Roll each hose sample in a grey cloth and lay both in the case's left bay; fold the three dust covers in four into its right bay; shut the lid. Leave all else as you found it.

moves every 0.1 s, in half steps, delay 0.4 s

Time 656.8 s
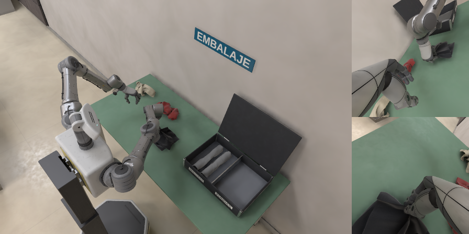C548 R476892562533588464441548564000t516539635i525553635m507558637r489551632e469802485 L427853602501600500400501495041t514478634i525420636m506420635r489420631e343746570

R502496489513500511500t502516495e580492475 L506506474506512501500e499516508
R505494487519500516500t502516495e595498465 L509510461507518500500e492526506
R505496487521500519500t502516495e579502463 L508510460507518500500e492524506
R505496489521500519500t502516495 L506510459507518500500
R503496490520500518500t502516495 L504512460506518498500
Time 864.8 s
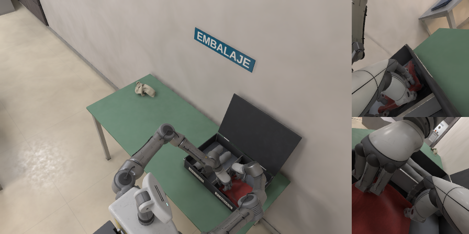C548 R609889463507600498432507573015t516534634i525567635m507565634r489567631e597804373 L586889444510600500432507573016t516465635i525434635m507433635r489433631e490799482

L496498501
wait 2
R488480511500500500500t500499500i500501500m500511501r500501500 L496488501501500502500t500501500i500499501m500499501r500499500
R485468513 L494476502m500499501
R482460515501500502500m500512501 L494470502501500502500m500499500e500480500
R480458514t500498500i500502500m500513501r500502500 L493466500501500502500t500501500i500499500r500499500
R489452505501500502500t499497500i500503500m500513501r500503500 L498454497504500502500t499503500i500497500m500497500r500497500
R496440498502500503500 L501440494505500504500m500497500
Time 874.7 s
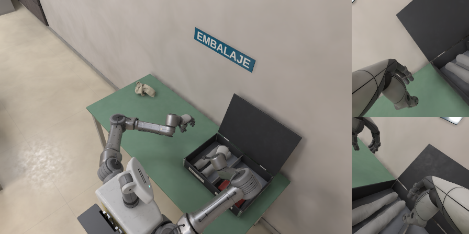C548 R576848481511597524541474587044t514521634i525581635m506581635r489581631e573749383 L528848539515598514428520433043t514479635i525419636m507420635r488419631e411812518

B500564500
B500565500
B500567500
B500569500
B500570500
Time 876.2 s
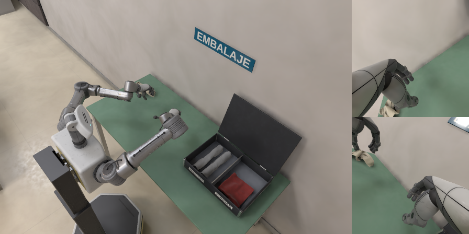C548 R500848560511597523541474588044t514521634i525581635m506581635r489581631e498749462 L452848618515598514428520433043t514479635i525419636m507420635r488419631e334812597

B500557501
B500554501
B500551500
B500547500
B500543500
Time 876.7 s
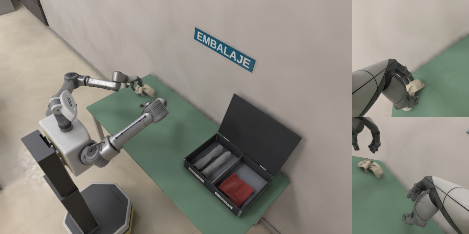C548 R476848586511597523541474588044t514521634i525581635m506581635r489581631e474749487 L428848643515598514428520433043t514479635i525419636m507420635r488419631e311812621

B500539500
B500535500
B500530500
B500525500
B500520500
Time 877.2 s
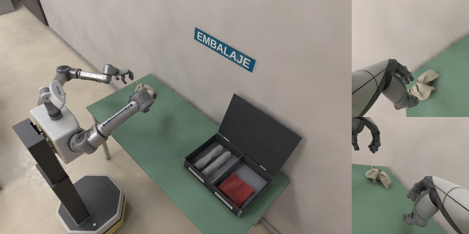C548 R458848605511597523541474588044t514521634i525581635m506581635r489581631e457749505 L410848662515598514428520433043t514479635i525419636m507420635r488419631e293812640

B500516500
B500511500
B500505500
hold
hold
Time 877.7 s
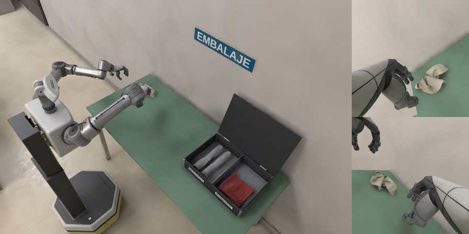C548 R448848615511597523541474588044t514521634i525581635m506581635r489581631e447749514 L400848673515598514428520433043t514479635i525419636m507420635r488419631e284812649

R508500480500496500500e519516482 L537514493500504500500i500501500
R514502468500492500500e536528457 L569532493500508500500t500502500i500498500m500498500r500498500
R519504462500490500500e542536446 L585538492501510502500
R521502461500490500500e538534443 L586538490501510502500
R518500460501490502500e530526449 L585536489500508500500
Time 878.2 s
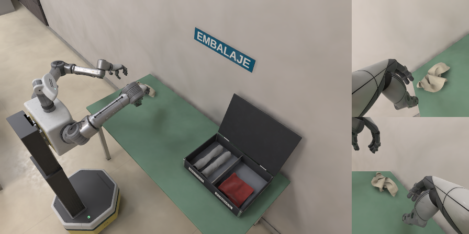C548 R447848616511597524540474588044t514521634i525581635m506581635r489581631e448750513 L399848674515598514428520433043t514479635i525419636m507420635r488419631e286813650

R515500462501490502500 L582536488500508500500
R517502461500490500500 L581536489500510500500
R518502463500490500500 L582538491500510500500
R518502463500490500500 L584538490500510500500
R518502463500490500500 L584536490502510499500
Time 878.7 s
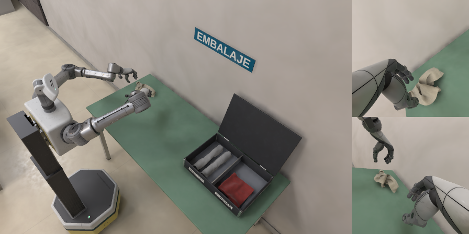C548 R452849606508597525532474591044t514521634i525581635m506581635r489581631e457756499 L422859672514598512423519440047t513480635i525417636m507418635r488417631e308820647

R517502461500490500500 L582536491502508499500
R515502465501492502500 L576532490502508499500
R509500479501494502500 L546518492
L513504498
L497498502
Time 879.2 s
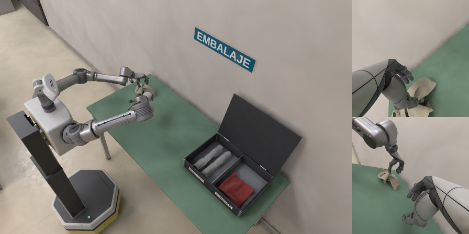C548 R457850596507597525523474594044t514521634i525581635m506581635r489581631e462761485 L445870670514599509417517447047t513480635i525417636m507418635r488417631e331823638

hold
L497498500500500500500
hold
R496500512502502499500t500498500i500502500m500502500r500502500 L483484500t500499500i500502500m500502500r500502500
R489500537508504497500 L452462505500500497500e451488532
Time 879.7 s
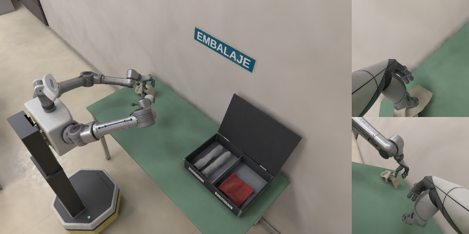C548 R459850593505596526520474594044t514521634i525581635m506581635r489581631e463762481 L454874670515598509416518449047t513480635i525417636m507418635r488417631e337824634

R484500558512504496500 L429448511502498496500e430484542
R485500562514504495500e502536548 L423446513501498494500e423482540
R487500561514504495500e500538549 L425444511501500494500
R488500560514506495500e499542547 L426442510502500496500
R489502557514506495500e498544546 L426444510502498496500
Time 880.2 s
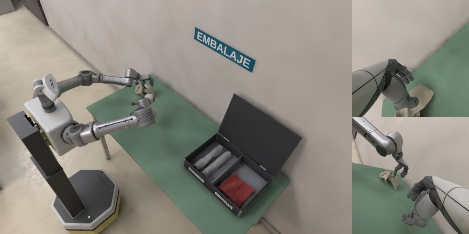C548 R458851598506595529522470593047t513520634i525582635m506583635r488583631e463766487 L448869670516598510416519449045t514480635i525419636m507419635r488419631e327822640

R487500558514504495500e497544544 L426444510
R487500558514504495500e493542546 L426444510500500497500
R487502558515504497500e490544549 L426442510502500496500
R488502560515504497500e489548547 L426442510502498496500
R490500559514506495500 L426444510502498496500
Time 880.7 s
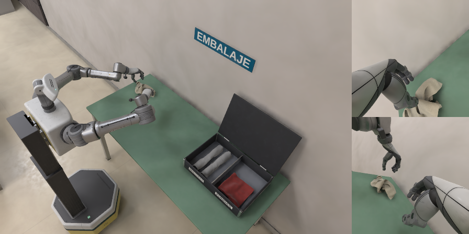C548 R455851616512591540524458588047t513519634i525583635m506583635r488583631e462775499 L428854674521597513418525449044t514480635i525419636m507420635r488419631e305816648

R489500557514506495500 L428444509
R489500557514504495500 L428442509500500497500
R491500543512504496500 L445456505500500497500
R495500518 L474478501
hold
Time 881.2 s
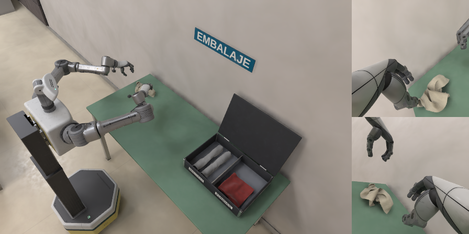C548 R452851633517585550526447581047t513519634i525583635m506583635r488583631e459786512 L408839677525596516419529448044t514480635i525419636m507420635r488419631e285807651

L502496496
hold
hold
hold
R498498497 L499498498
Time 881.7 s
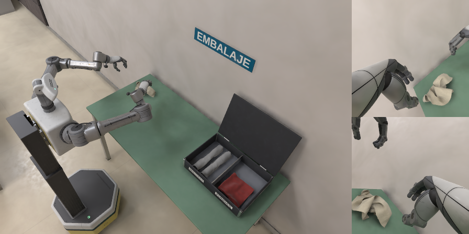C548 R451852641519581555527442577047t513519634i525583635m506583635r488583631e457791516 L399831679526595516420531449044t514480635i525419636m507420635r488419631e277803651

L499498498
R499498496
hold
hold
L499498496
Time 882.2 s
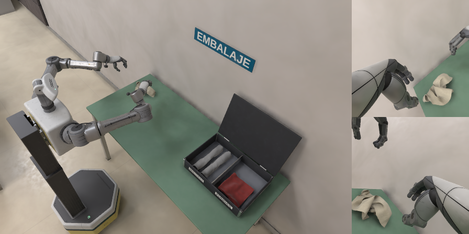C548 R451852641519581555527442577047t513519634i525583635m506583635r488583631e457791516 L399831679526595516420530449044t514480635i525419636m507420635r488419631e277803651

R500506497e497508507 L499506496e508510501
R500520497e497522507 L500520497e508524501
R499534498e498540504 L500534497e507538503
R499544498e498552504 L500546497e507550500
R500548497e498554504 L500548497e507550500
R500544497e500552503 L499544496e506546501
R499542496e500550503 L499542496e506546501
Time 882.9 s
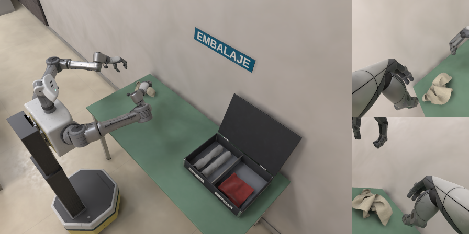C548 R451855641519581555527442577047t513519634i525583635m506583635r488583631e457795516 L399835679526595516420530449044t514480635i525419636m507420635r488419631e277807651

R499542496e500550503 L498542497e506548501
R500542497e500550503 L499542498e507548500
R500534497e500542503 L500534497e507540500
R500526497e500534503 L500526497e507532503
R499524496e500532503 L499524496e507532503
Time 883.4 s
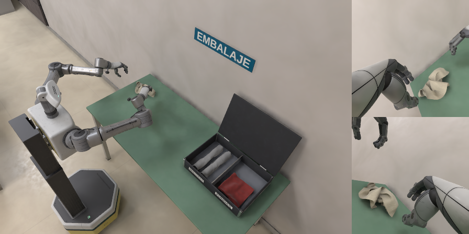C548 R451869641519581555527442577047t513519634i525583635m506583635r488583631e457808516 L399848679526595516420530449044t514480635i525419636m507420635r488419631e277820650

R499516496e500526503 L499516496e506528501
R499504498e498512504 Le508510501
hold
hold
hold
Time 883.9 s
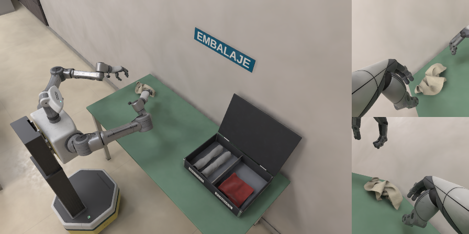C548 R451878641519581555527442577047t513519634i525583635m506583635r488583631e457817516 L399858679526595516420530449044t514480635i525419636m507420635r488419631e277829651

hold
R503508510505500497500
R505516524509502496500
R505520528510502497500
R504520529510502497500
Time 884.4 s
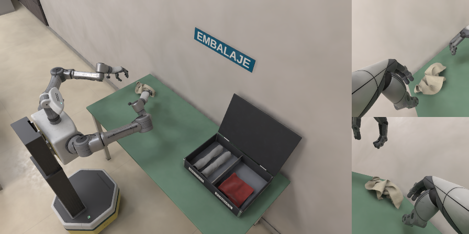C548 R451878641519581555527442577047t513519634i525583635m506583635r488583631e457816516 L399858679526595516420530449044t514480635i525419636m507420635r488419631e277828651

R505520528511502495500
R505518528511502495500e478548525
R504518527512502496500e475546527
R502518528512502496500
R505518528511502495500
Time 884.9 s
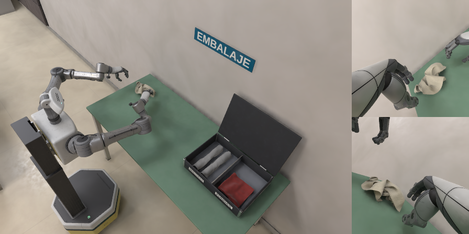C548 R452883650523575562526434571047t513519634i525583635m506583635r488583631e453829521 L399858679526595516420530449044t514480635i525419636m507420635r488419631e277828651

R505520528509502496500
R504518529510502497500
R503516525510502497500
R502508513
R498502501503500498500
